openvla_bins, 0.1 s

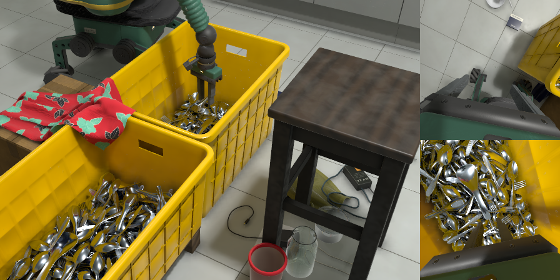R -14 -152 1877, 0 77 64, -77 -41 49, 35. L -27 -640 2080, 0 77 64, -29 62 -73, 110. Base. Camera 1282, 0 -77 -64

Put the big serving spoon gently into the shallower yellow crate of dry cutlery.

128 128 128 128 128 128 81 128 128 128 128 128 128 255 128 128 128
